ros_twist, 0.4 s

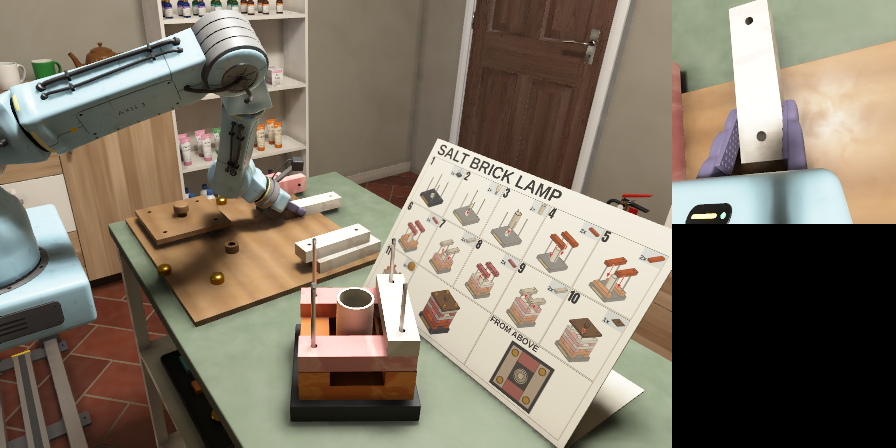R 652 76 30, 79 -4 -61, -4 -100 0, 40. Base. Camera 119 -842 544, 51 73 -46, 83 -56 2

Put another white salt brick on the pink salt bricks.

twist: {linear: {x: -0.006, y: -0.009, z: 0.055}, angular: {x: 0.00, y: 0.01, z: 0.04}}
gripper: {position: 0.030}
cmd_vel: {linear: {x: 0.000, y: 0.000}, angular: {z: 0.000}}
